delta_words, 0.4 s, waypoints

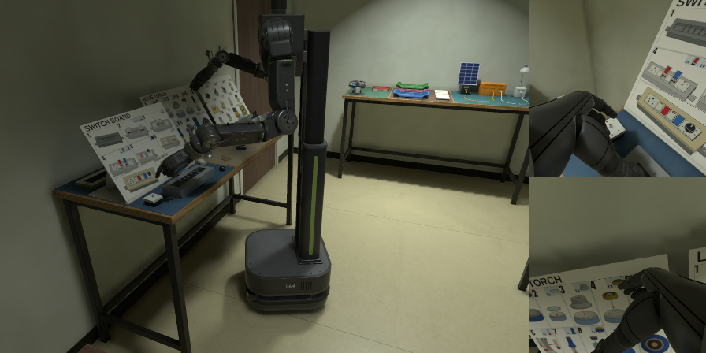R -360 287 1868, -28 61 -74, -75 34 57, 81, tips 13 -10 103, 18 89 104, 3 90 105, -11 90 102, -24 88 86. L -339 468 1113, -44 78 45, 69 -3 73, 49, tips 12 3 104, 13 -82 105, 6 -36 62, -8 -33 55, -18 -33 50. Base. Camera 567, 0 40 92, 100 1 0

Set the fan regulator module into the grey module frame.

R right 0 L left 25 down 32 near 63 tipnear 5 ccw 14 tipright 5 close 1t500501500i501500500m500500500r500500500l500500500
